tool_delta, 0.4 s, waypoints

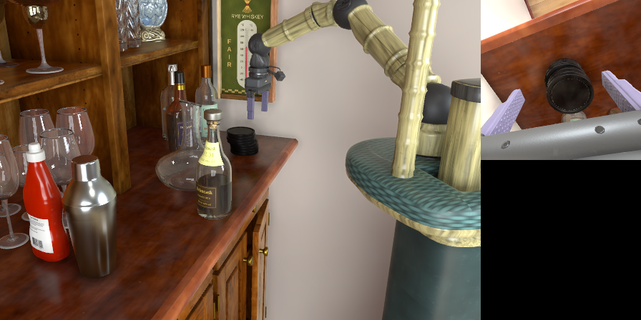R 62 390 1509, -1 100 0, -42 -1 -91, 110. Camera 540, 0 35 94, 100 -1 0

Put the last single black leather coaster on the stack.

R499503500500500499500
